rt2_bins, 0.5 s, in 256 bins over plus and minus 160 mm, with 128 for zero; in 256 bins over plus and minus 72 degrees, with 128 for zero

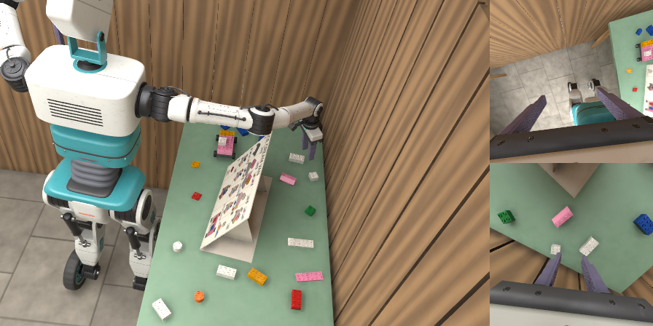R 340 -755 851, 8 -14 -99, 87 49 0, 50. L 272 138 1195, 0 0 -100, 0 -100 0, 128. Base. Camera -1019 -597 2182, 68 5 -74, 18 -98 11

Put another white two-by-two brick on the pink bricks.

0 102 96 80 124 126 125 155 128 128 128 128 128 128 0 128 128 128
